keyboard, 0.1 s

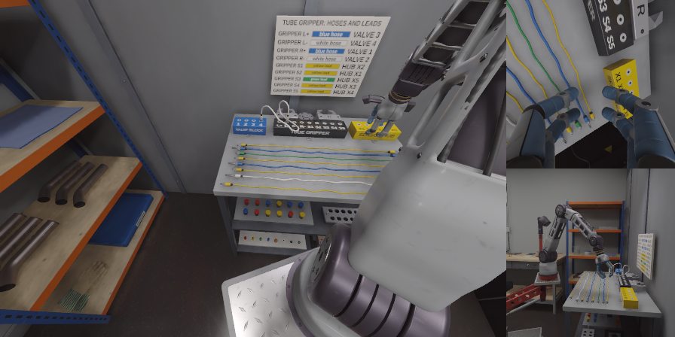R 468 371 556, 16 93 32, 37 -36 86, 34, tips 18 -25 146, 18 25 146, -18 25 147, -18 -24 146. Camera 500, 0 74 68, 100 0 0

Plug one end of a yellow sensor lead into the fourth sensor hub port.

> d27 f10 s2 k4 q4 j1
